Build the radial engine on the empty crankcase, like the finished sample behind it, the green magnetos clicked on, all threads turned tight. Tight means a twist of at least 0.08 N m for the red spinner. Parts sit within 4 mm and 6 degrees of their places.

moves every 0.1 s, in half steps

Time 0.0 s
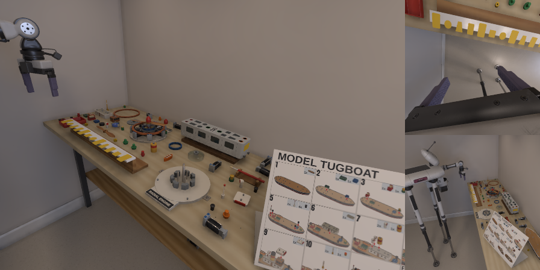C525 R345560446500600500597500477110e288519377

hold
R500494500
R500480500e500482500
R500464500e500464500
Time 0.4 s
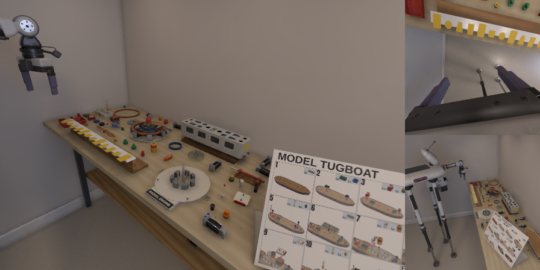C525 R345557446500600500597500477110e288518377

R500452500e500454500
R500450500e502454500
R500454500e502458500
R500462500e500462500
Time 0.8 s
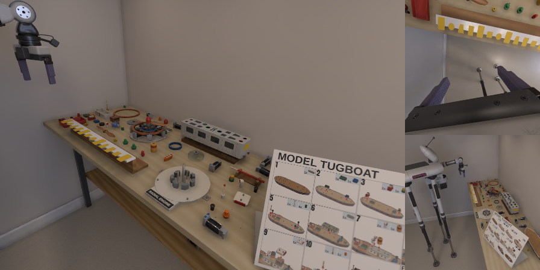C525 R345547446500600500597500477110e288508377

R500476500e498468500
Re498480500
R500500500
hold
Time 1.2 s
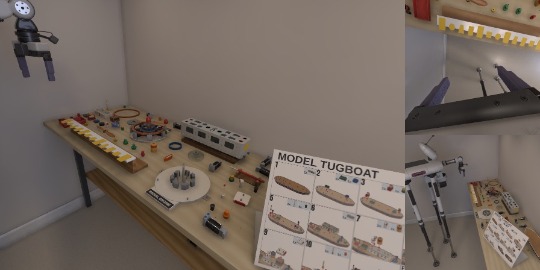C525 R345545446500600500597500477110e288504377

hold
hold
R513498508
R530500517500502500460
R552500530500504500460
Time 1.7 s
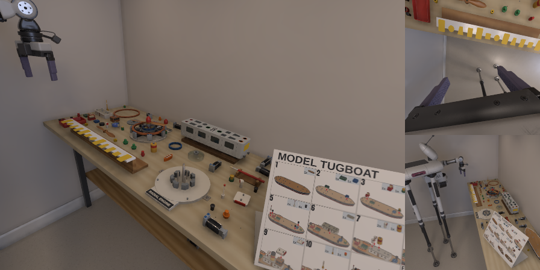C525 R348545448500600500597500476110e290503380

R569502541500506500460
R586506549500508500500
R597510555500506500460
R601518556500506500464
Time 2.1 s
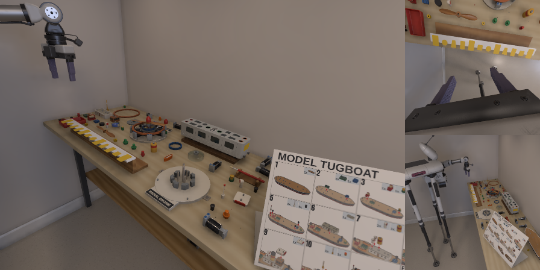C525 R365546458500600499596500472071e300502397

R599530555502508498500
R593544553502508498500
R586558549500506500500
R572578543500506500500
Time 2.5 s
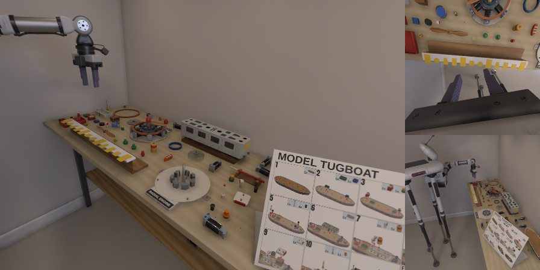C525 R383553468500600500594500467050e315506413

R559592535
R543604525502502498500
R528608516502502498500
R513600508
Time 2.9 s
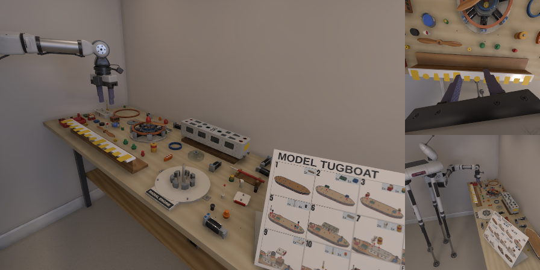C525 R394574475499600500594500465050e322516421

R504582503
R500558500
R500536498
R500518500
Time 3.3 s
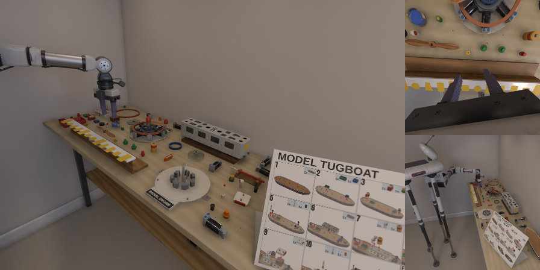C525 R395590475500600500593500464050e322523422

hold
hold
hold
B500499499
B502496498
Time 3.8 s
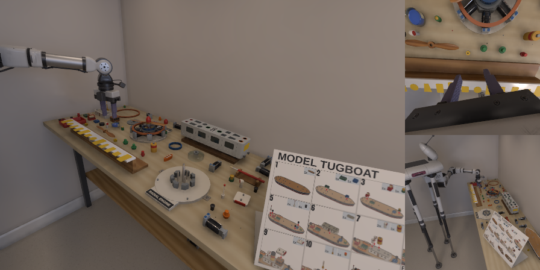C525 R395591476500600500593500464050e323523422

B504492496
B507487493
B509483490
B510479487
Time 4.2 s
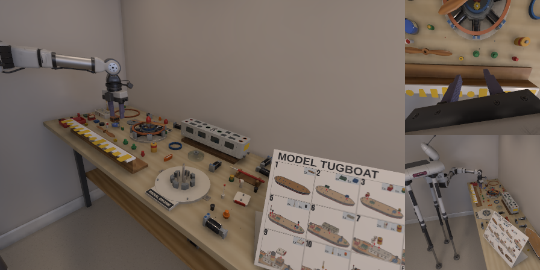C525 R404591476500600500593500462050e331523424

B512475485
B514472484
B516469482
B517465480
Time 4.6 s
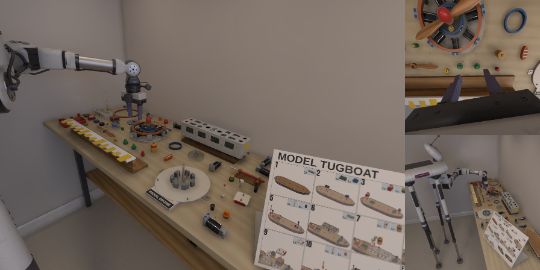C525 R429591476500600500590500457050e350523427

B518462478
B519460477
B520459476
B521457475
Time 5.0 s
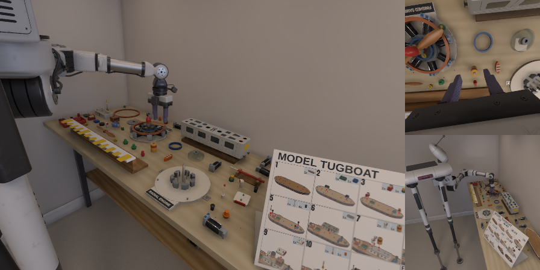C525 R461591474500600500587500451050e378523431

B522455474
B522454474
B522455474
B522455474
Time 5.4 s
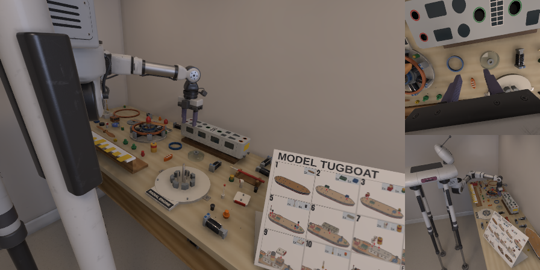C525 R492591470500600500584500445050e410523433

B521455474
B521456474
B520458475
B520460477
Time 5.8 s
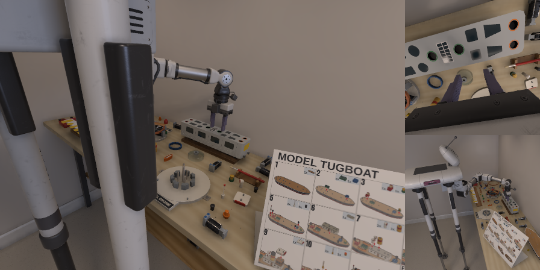C525 R530591462500600500579500438050e442523432

R498500500 B519462478
B518464479
B516467481
B514471483
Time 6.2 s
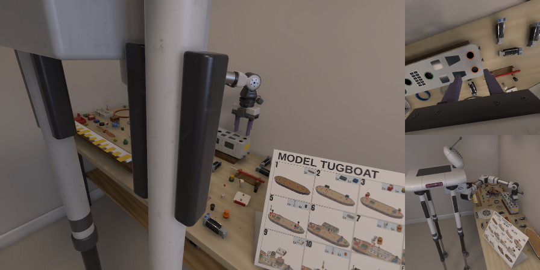C525 R557591454500600500575501434050e467523430

B512474485
B511478487
B509482490
B507486492
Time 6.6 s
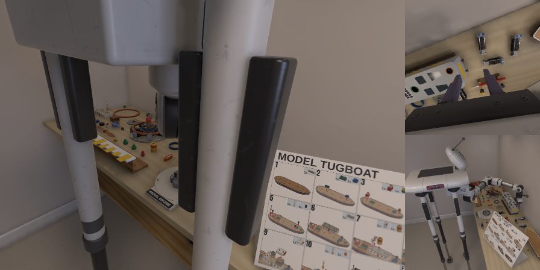C525 R573591449500600500572501431050e483523427

B505490494
B503495497
hold
hold
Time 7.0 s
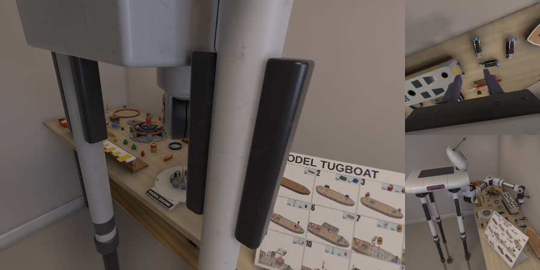C525 R576591448500600500572500431050e488523427

hold
hold
hold
hold
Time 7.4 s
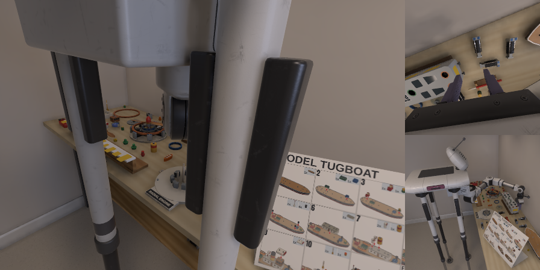C525 R576591448500600500572500431050e488523427

R514502502
R532508505
R550526506
R555548508500502500500
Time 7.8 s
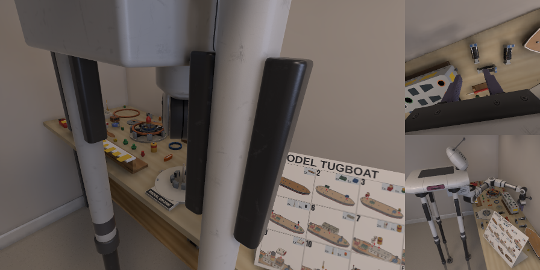C525 R582593449500600500572500431050e494525427

R544574507
R528588504
R512576502
R504556501
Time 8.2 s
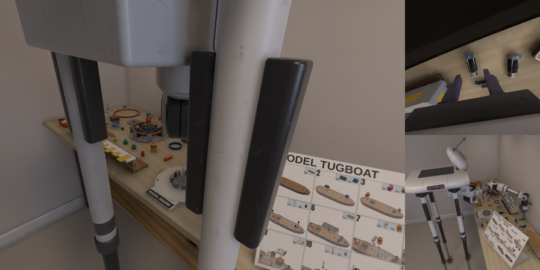C525 R588611450499600500571500430050e502534428

R500536500
R500522500
hold
R500502500
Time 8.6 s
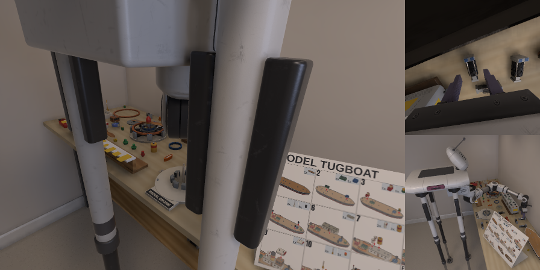C525 R588615450500600500571501430050e502536427

hold
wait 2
R502520502498498500500
R503540505
R501554504
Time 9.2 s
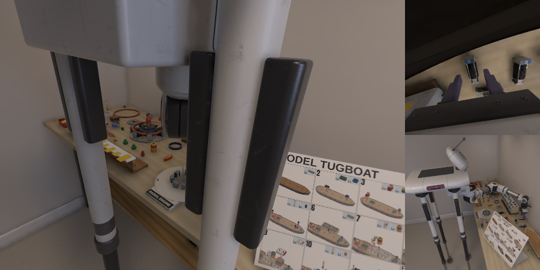C525 R589619450500600500572500430050e503539427

R500554502
R500538500
R500520498
hold
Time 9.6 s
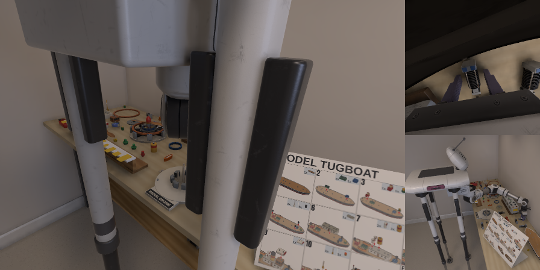C525 R589627450500600500572500430050e505543427

hold
hold
R500500502500500500468
hold
R500500500
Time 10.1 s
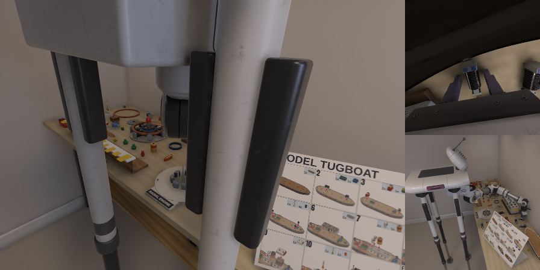C525 R588627450500600500572500430044e505543427

hold
hold
hold
R500492500
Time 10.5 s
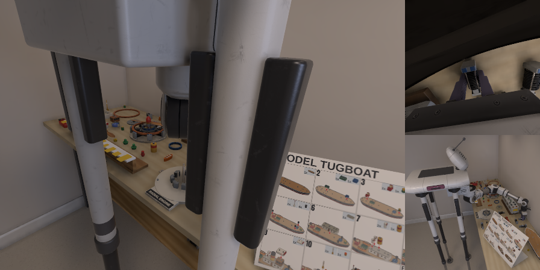C525 R588627450500600500572500430027e505543427

R500476500
R500456500
R500436500
R500434500
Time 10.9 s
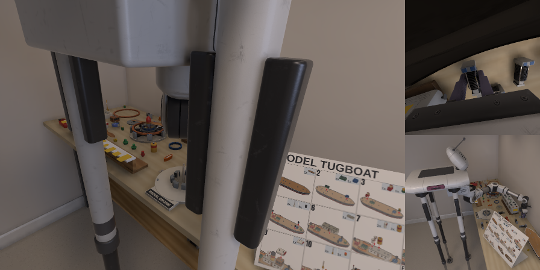C525 R589617451500600500572500430027e503538427

R500448500
R500470498
R500488500
hold
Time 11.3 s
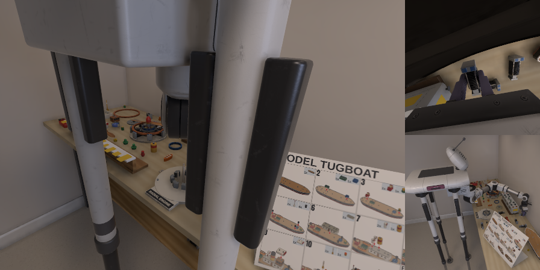C525 R589611450500600500572500430027e503534428

hold
hold
R496486497
R491470495
R470458481
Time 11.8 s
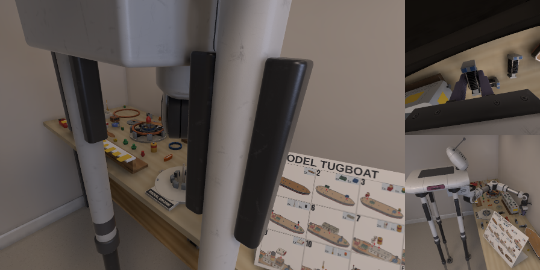C525 R588608450500600500572500430027e501533428

R446460468500498500500
R420474455500496500500
R403490449500494500500e397492488
R395500448
